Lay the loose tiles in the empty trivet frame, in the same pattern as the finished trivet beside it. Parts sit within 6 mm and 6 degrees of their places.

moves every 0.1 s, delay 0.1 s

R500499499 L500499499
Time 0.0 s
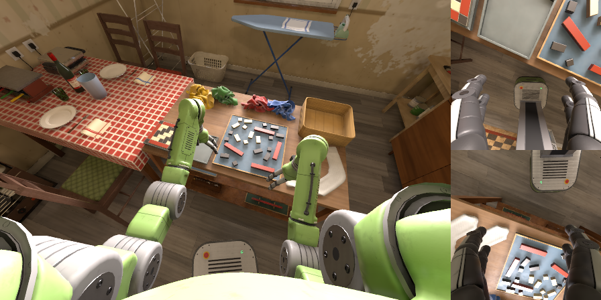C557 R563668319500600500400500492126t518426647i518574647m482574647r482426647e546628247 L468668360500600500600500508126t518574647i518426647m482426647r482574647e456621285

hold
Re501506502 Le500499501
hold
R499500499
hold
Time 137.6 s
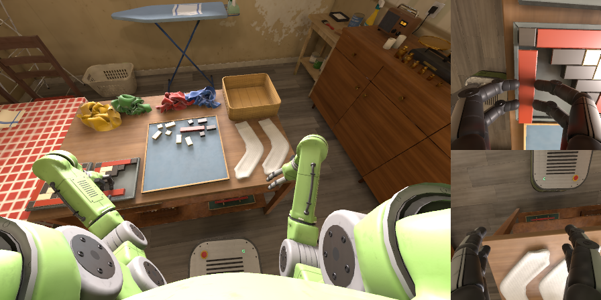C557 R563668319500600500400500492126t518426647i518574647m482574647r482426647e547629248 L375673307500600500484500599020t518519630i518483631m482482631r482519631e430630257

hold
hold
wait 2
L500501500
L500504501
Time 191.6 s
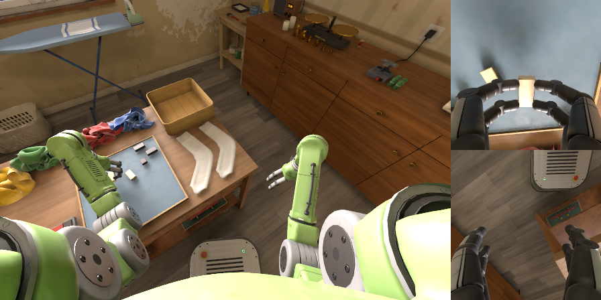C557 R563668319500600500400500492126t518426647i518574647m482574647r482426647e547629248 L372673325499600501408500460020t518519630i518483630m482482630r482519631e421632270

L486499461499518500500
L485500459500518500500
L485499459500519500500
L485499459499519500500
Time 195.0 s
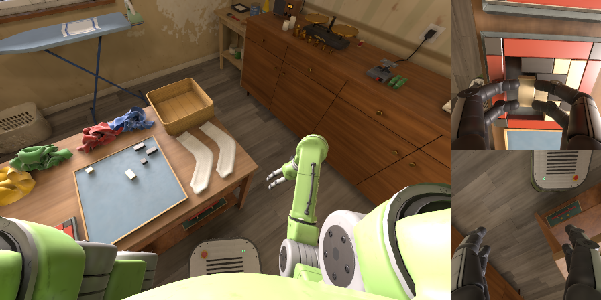C557 R563668319500600500400500492126t518426647i518574647m482574647r482426647e547629248 L339675243501600500444501583020t518519630i518483630m482482630r482517630e414628241

L501506500
L501505499
L499503499
L497501499t500497498i500506497m500506497r500494497
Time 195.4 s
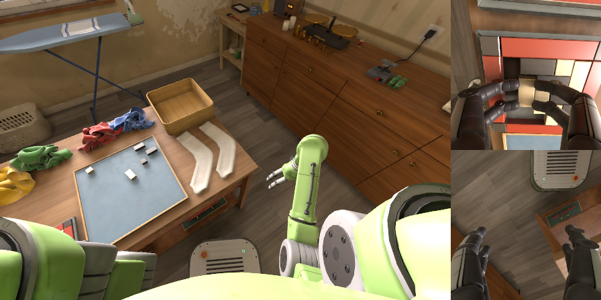C557 R563668319500600500400500492126t518426647i518574647m482574647r482426647e547629248 L339677243501600500443500583020t518519630i518483630m482482630r482517630e415629241

L498500500t500499499i500502499m500502499r500498499
L500500500t500501500i500499500m500499500r500501500
Lt500502500i500498500m500498500
Lt500502500i500497500m500497500r500502500
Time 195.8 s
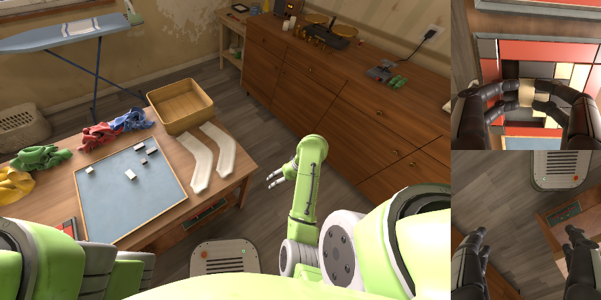C557 R563668319500600500400500492126t518426647i518574647m482574647r482426647e547629248 L338678243501600500443501582020t518519630i518483630m482482630r482518630e414629241

Lt500503500i500495500m500495500r500505500
hold
Lt500502501i500497501
hold
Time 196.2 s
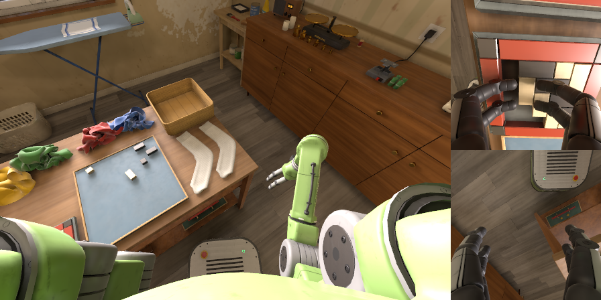C557 R563668319500600500400500492126t518426647i518574647m482574647r482426647e547629248 L338678243501600500443500582027t518522630i518479630m482478630r482521630e414629241

L500498500t500502501i500498501m500498501r500502501
L501494500t500502500i500497500m500498500r500502500
L502489501501501501500i500498500r500502500
L505488506501504501500m500499500
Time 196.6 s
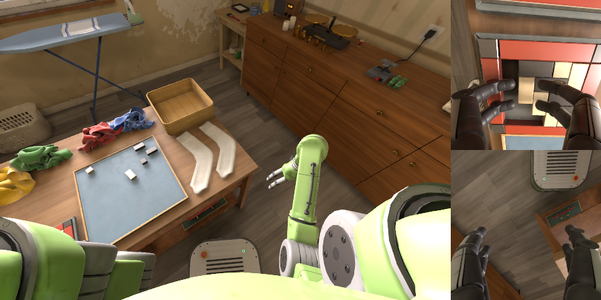C557 R563668319500600500400500492126t518426647i518574647m482574647r482426647e547629248 L338677244500600500444500583033t518524630i518476631m482476631r482524631e414628241

L508490513500509500500
L514495524499513499500
L520498533500516500500
L523499540500518500500
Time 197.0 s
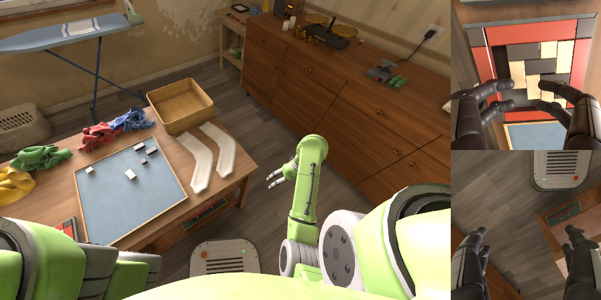C557 R563668319500600500400500492126t518426647i518574647m482574647r482426647e547629248 L343673251500600500456500590034t518525630i518475631m482475631r482525630e416628243

L525499544500518500500
L526500546501517500500
L526500545501517500500
L526500545501518499500
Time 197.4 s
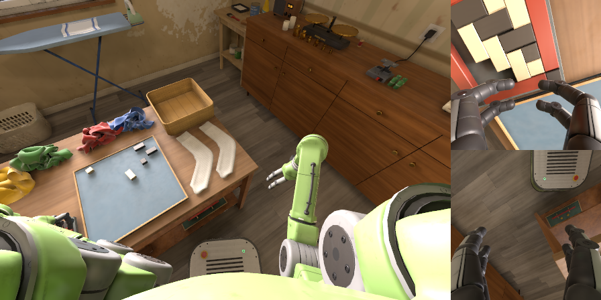C557 R563668319500600500400500492126t518426647i518574647m482574647r482426647e547629248 L353673270499600500481500598034t518525630i518475631m482475631r482525630e424629247

L526499545501518499500
L526499545501517499500
L526499545501517500500
L526499545501518500500
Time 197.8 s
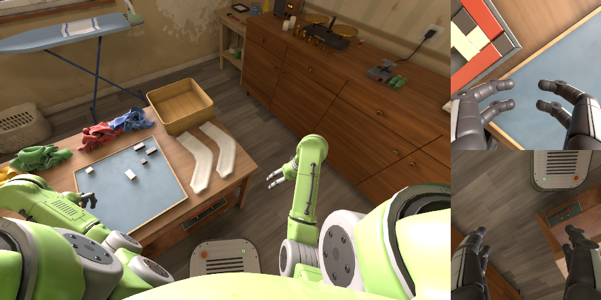C557 R563668319500600500400500492126t518426647i518574647m482574647r482426647e547629248 L364673290500600500508500600034t518525630i518475631m482475631r482525630e428629251

L526499546501518500500
L525500546501517500500
L525500545501517499500
L526500545501518499500
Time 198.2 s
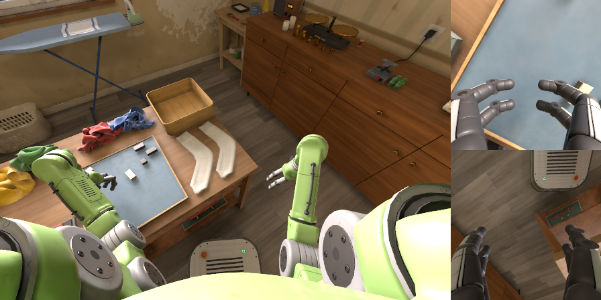C557 R563668319500600500400500492126t518426647i518574647m482574647r482426647e547629248 L375674310500600500534500594034t518525630i518475631m482475631r482525630e429628257

L525500544501518500500
L522504538501517500500
L518506531501515500500
L512507521501512500500
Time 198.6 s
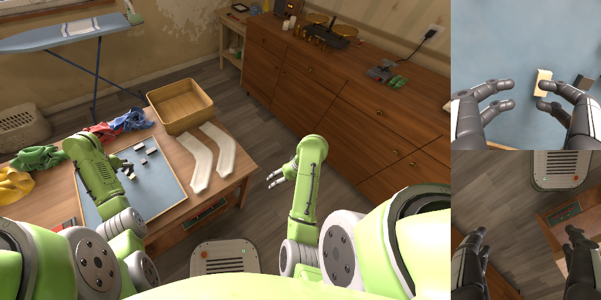C557 R563668319500600500400500492126t518426647i518574647m482574647r482426647e547629248 L385675328500600500557500582034t518525630i518475631m482475631r482525630e429627266

L507505512502508500500
L504503505501504500500
hold
hold
